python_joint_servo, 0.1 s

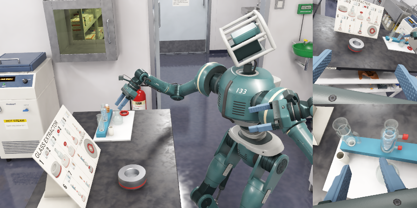R joints 2 56 27 113 -127 84 13, 462 -502 144, 67 -11 -73, -16 -99 0, 49. L joints 9 58 56 135 -62 87 7, 300 288 358, 63 -70 -33, -71 -69 12, 110. Torso joints 368. Base. Camera 1079 943 887, -46 -78 -43, -85 52 -3
right.servo_j([0.033, 0.972, 0.463, 1.976, -2.221, 1.469, 0.221])
right.gripper.move(0.049)
left.servo_j([0.160, 1.009, 0.976, 2.349, -1.087, 1.519, 0.121])
left.gripper.move(0.110)
torso.move(0.368)
base.move(0.000, 0.000, 0.000)

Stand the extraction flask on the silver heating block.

right.servo_j([-0.042, 0.942, 0.559, 1.965, -2.234, 1.464, 0.185])
right.gripper.move(0.055)
